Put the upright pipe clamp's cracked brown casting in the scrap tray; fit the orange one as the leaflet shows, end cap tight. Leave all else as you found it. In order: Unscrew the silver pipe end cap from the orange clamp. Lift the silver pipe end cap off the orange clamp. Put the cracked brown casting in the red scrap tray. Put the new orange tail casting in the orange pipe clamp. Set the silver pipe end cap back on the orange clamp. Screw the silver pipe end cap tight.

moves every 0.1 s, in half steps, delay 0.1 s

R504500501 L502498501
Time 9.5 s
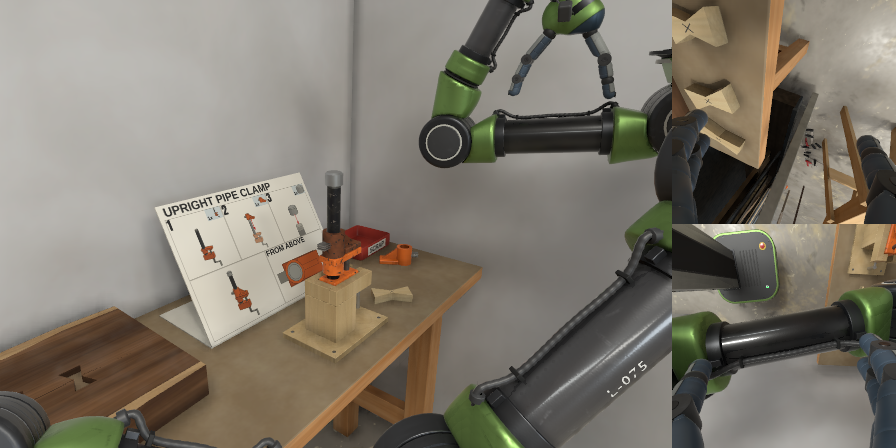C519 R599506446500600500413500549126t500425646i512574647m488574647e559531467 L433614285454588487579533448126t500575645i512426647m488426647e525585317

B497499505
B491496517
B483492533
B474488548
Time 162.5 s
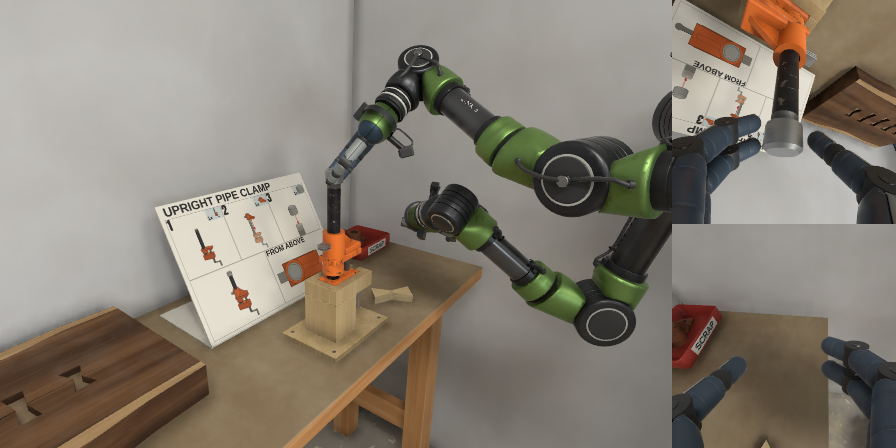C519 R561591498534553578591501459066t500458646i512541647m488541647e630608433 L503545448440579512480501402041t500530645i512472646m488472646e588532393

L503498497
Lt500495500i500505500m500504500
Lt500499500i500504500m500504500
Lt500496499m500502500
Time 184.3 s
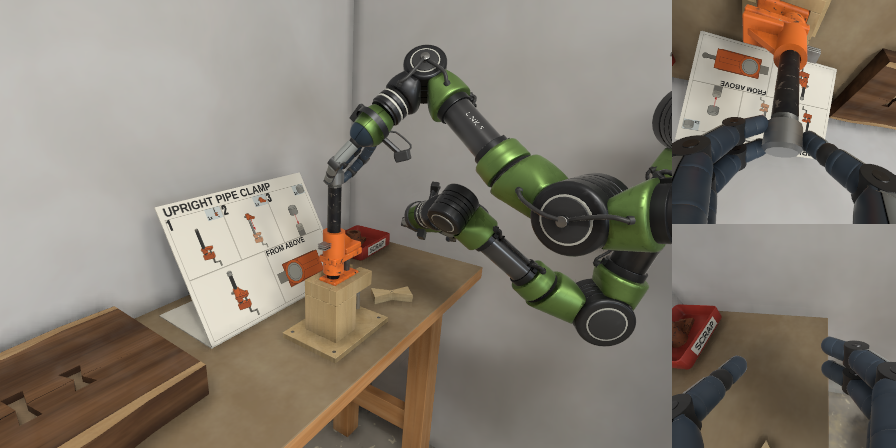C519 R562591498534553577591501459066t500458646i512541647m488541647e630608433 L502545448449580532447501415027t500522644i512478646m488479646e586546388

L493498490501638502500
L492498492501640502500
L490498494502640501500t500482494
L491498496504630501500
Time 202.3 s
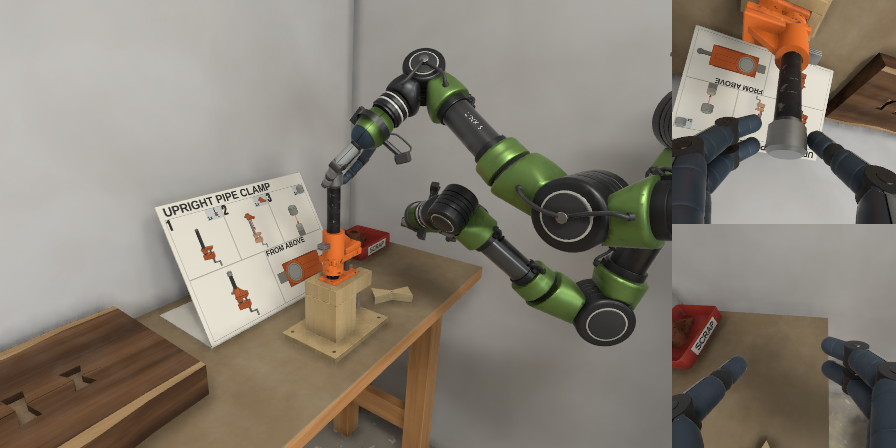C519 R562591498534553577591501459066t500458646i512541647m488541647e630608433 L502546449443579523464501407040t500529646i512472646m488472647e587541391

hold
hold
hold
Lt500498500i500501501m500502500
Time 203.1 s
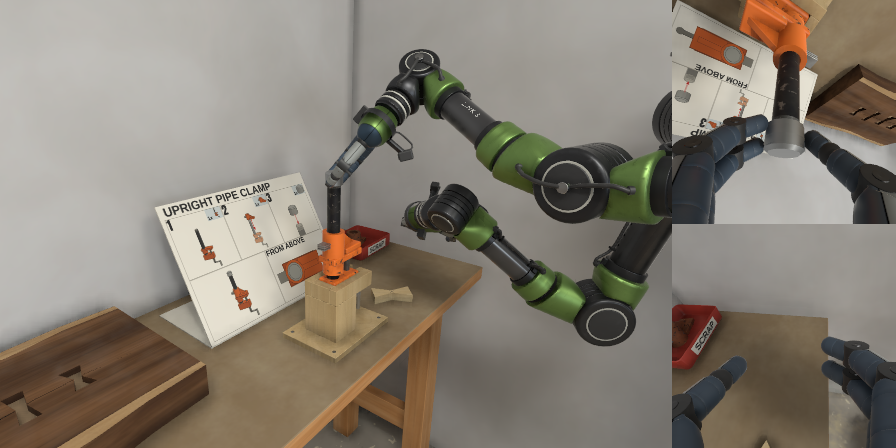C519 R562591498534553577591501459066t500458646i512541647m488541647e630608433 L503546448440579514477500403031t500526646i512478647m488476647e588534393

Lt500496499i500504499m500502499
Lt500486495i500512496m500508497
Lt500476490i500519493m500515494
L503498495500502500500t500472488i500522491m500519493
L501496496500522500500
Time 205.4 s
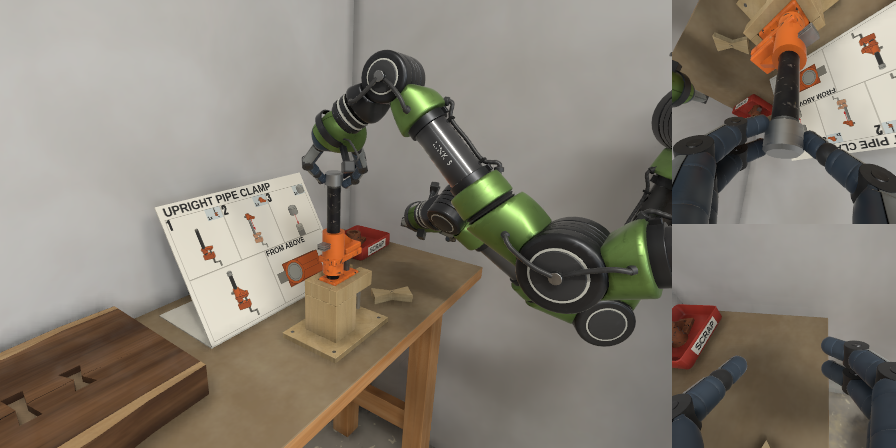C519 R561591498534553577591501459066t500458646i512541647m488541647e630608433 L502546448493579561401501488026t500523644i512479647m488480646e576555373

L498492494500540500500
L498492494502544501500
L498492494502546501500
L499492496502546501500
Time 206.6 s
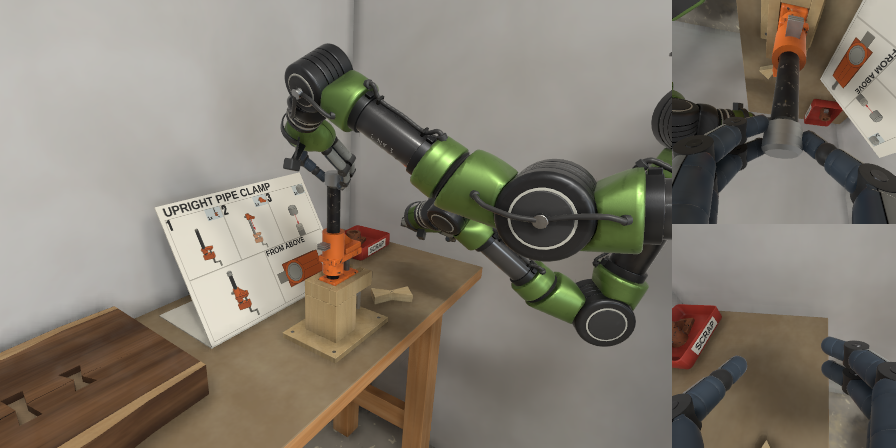C519 R561591498534553578591501459066t500458646i512541647m488541647e630608433 L501546448536579550418502557026t500522644i512479647m488479647e564535367

hold
L505498496500500500500
Lt500478491m500522491
hold
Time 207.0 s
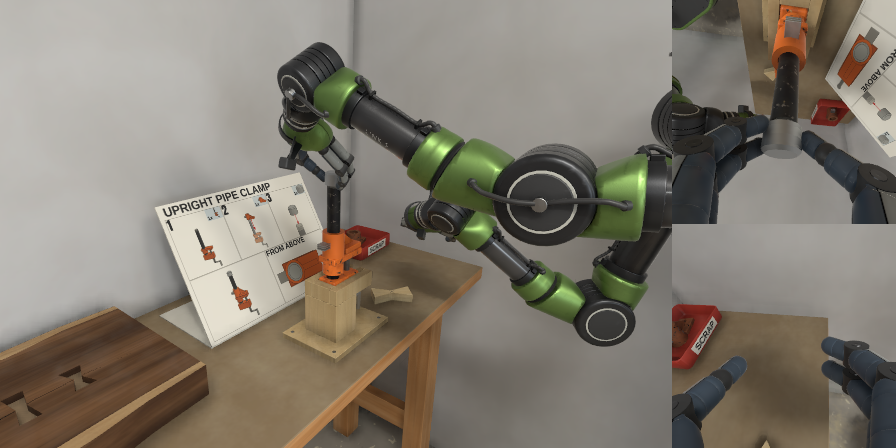C519 R561591498534553577591501459066t500458646i512541647m488541647e630608433 L501546448538579548419502559026t500521644i512479647m488478647e563531367

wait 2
Lt500481493i500521492m500519492
Lt500492497i500509497m500508497
Lt500501500i500499500m500499500
Lt500502500i500498500m500498500
Lt500502500i500497500m500497500
Lt500503500i500496500m500496500
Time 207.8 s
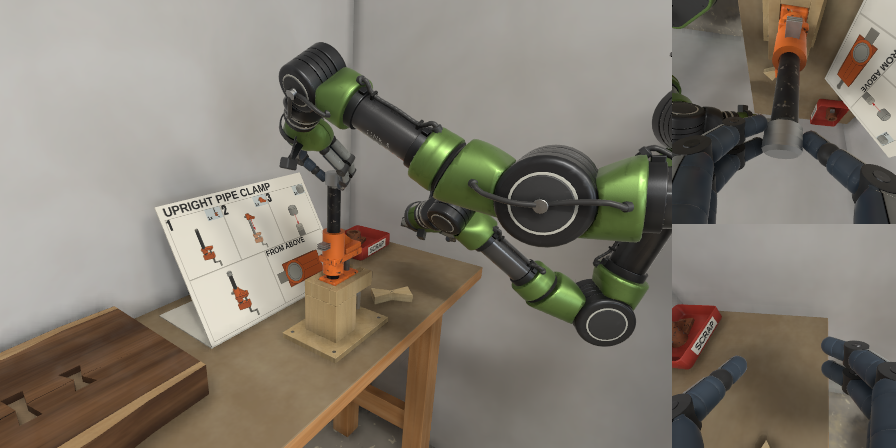C519 R562591498534553577591501459066t500458646i512541647m488541647e630608433 L501546448538579548419502559031t500524644i512477647m488476647e563531367

Lt500509501i500491500m500491500
Lt500511501
Lt500506501m500495500
Lm500498499
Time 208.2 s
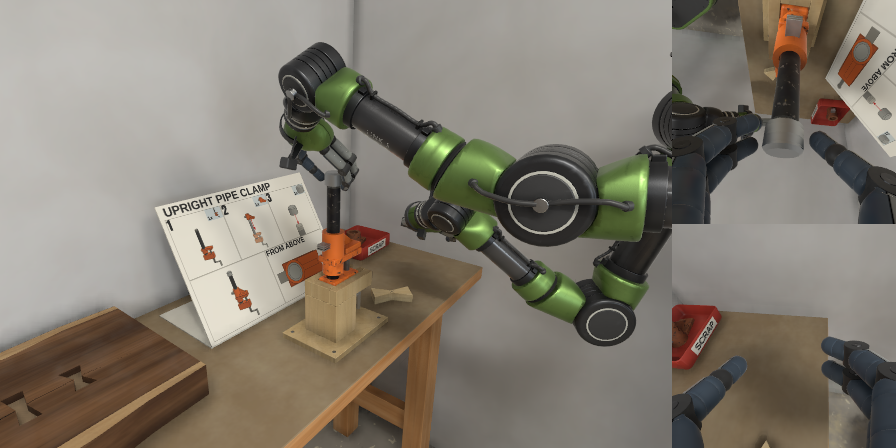C519 R562591498534553577591501459066t500458646i512541647m488541647e630608433 L501546448538579548420502560047t500533645i512469647m488469647e563531367

L501496496m500500499
L497486490
L490470480
L484448463500494500500
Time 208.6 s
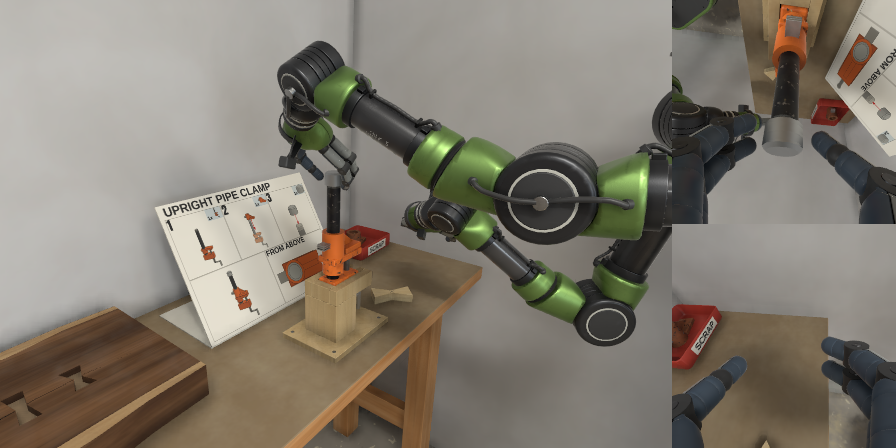C519 R562591498534553577591501459066t500458646i512541647m488541647e630608433 L500545448538579548420502560048t500533646i512468647m488468647e563531367

L477426446500486500500
L475408432500476500500
L477400423500470500500
L481404424500468500500
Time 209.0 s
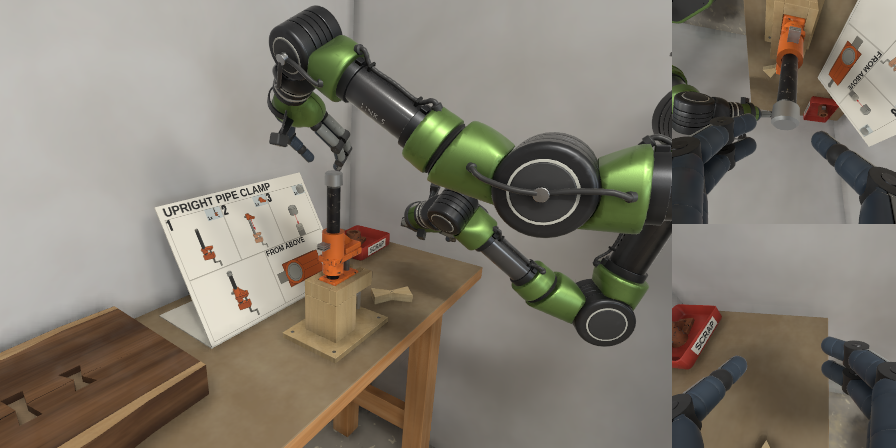C519 R561591498534553577591501459066t500458646i512541647m488541647e630608433 L496533439533579551415502553048t500533646i512468647m488468647e561527364

L485412430500472500500
L488428443500480500500
L492446457500486500500
L496466472
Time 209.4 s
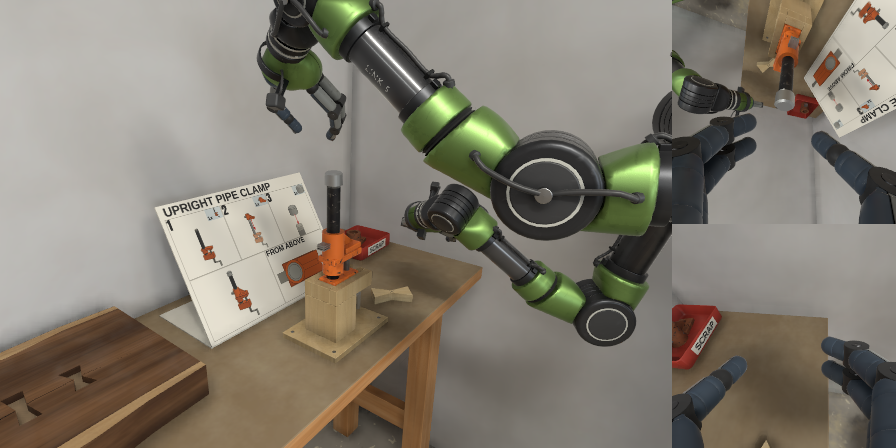C519 R562591498534553577591501459066t500458646i512541647m488541647e630608433 L493520429525579556408502539048t500533646i512468647m488468647e559526360

hold
hold
hold
hold
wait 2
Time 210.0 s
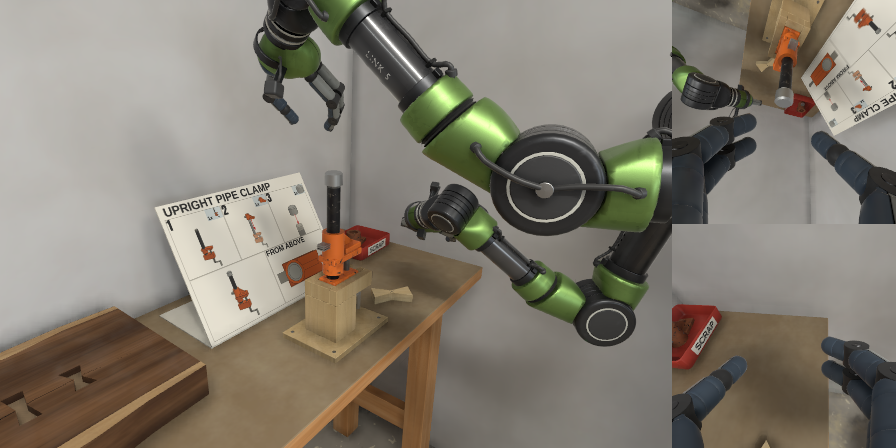C519 R562591498534553577591501459066t500458646i512541647m488541647e630608433 L492517426524579557407502537048t500533646i512468647m488468647e558525359

L504500499
hold
hold
L501500498
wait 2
L503498497
hold
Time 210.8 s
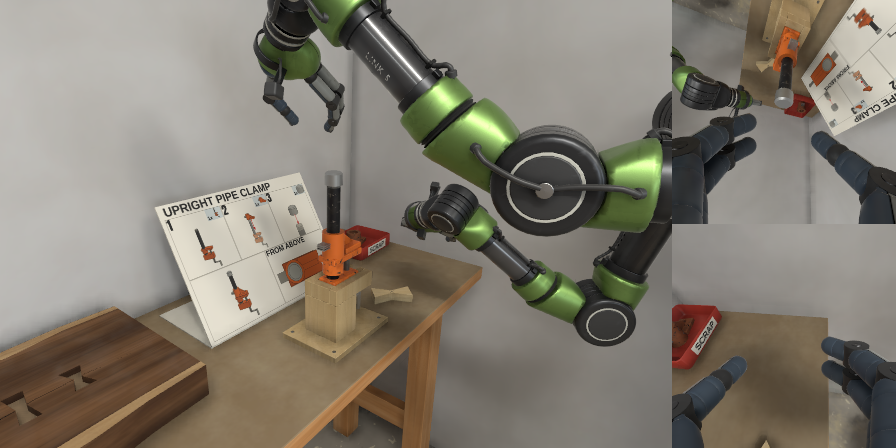C519 R562591498534553577591501459066t500458646i512541647m488541647e630608433 L492517426524579557407502537048t500533646i512468647m488468647e558525359

hold
hold
hold
hold
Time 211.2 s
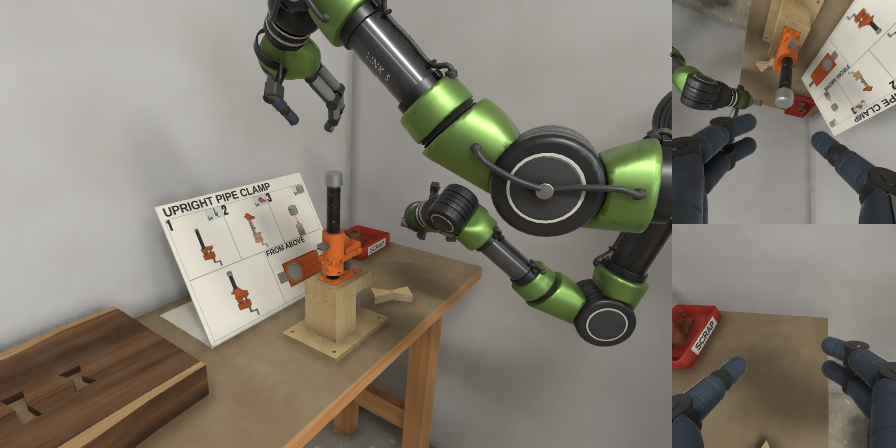C519 R562591498534553577591501459066t500458646i512541647m488541647e630608433 L492517426524579557407502537048t500533646i512468647m488468647e558525359

hold
hold
hold
hold
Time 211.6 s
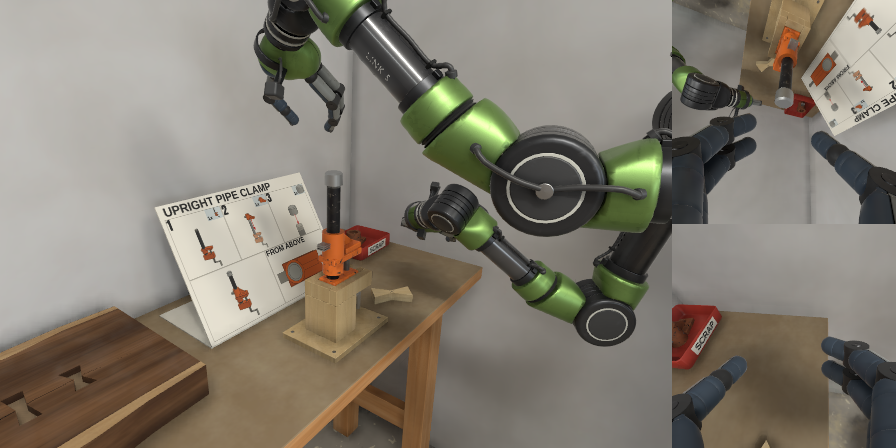C519 R562591498534553577591501459066t500458646i512541647m488541647e630608433 L492517426524579557407502537048t500533646i512468647m488468647e558525359

done
